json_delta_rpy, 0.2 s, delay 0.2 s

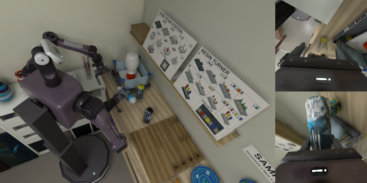R 472 -192 154, 98 -18 -13, -2 50 -87, 64. L 481 30 162, -18 -47 -86, 97 -23 -7, 110. Base. Camera -220 -591 1174, 58 25 -78, 50 -86 9

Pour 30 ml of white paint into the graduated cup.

{"right": {"position": {"x": 0.5, "y": 0.2, "z": -4.3}, "rotation": {"roll": -4.6, "pitch": -0.2, "yaw": 0.0}, "grip": 0.49}}
